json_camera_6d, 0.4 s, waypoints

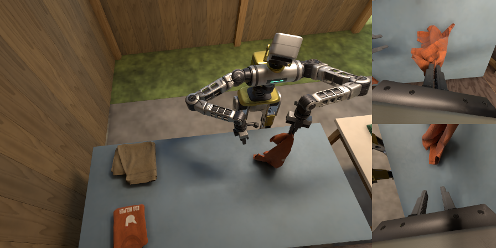R 348 97 1333, 29 62 73, 13 73 -67, 32. L 568 44 1174, -2 70 72, 94 26 -23, 5. Base. Camera 1426, -6 -52 -85
{"right": {"position": [0.348, 0.097, 1.333], "rotation": [0.947, -0.291, -0.134, 0.130, 0.732, -0.668], "gripper": 0.032}, "left": {"position": [0.568, 0.044, 1.174], "rotation": [0.343, -0.671, 0.658, 0.939, 0.256, -0.228], "gripper": 0.005}, "base": [0.000, 0.000, 0.000]}

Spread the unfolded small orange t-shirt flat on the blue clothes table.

{"right": {"position": [0.348, 0.097, 1.333], "rotation": [0.947, -0.291, -0.134, 0.130, 0.733, -0.668], "gripper": 0.032}, "left": {"position": [0.580, 0.102, 1.188], "rotation": [0.310, -0.603, 0.735, 0.950, 0.224, -0.217], "gripper": 0.000}, "base": [0.000, 0.000, 0.000]}
